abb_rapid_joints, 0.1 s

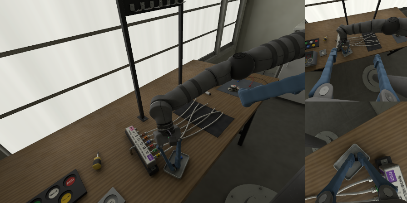R joints 75 -9 -97 26 -93 88 -121, 606 101 21, -22 36 -91, 83 56 3, 10. L joints 68 54 -27 142 -123 109 -14, 403 139 413, 47 -54 -70, -82 -55 -13, 124. Camera 562 420 584, 24 -77 -59, -97 -22 -11
T_ROB_R: MoveAbsJ [74.6,-9.1,-96.8,25.6,-92.5,87.8,-121.4], vmax, fine, tool0;
T_ROB_R: g_MoveTo 10.1;
T_ROB_L: MoveAbsJ [67.7,54.3,-27.2,141.6,-123.4,108.7,-13.5], vmax, fine, tool0;
T_ROB_L: g_MoveTo 124.0;

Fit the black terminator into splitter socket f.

T_ROB_R: MoveAbsJ [76.0,-6.7,-96.6,29.9,-92.6,87.7,-118.7], vmax, fine, tool0;
T_ROB_R: g_MoveTo 0.0;
T_ROB_L: MoveAbsJ [67.7,54.2,-27.2,141.7,-123.5,108.7,-13.5], vmax, fine, tool0;
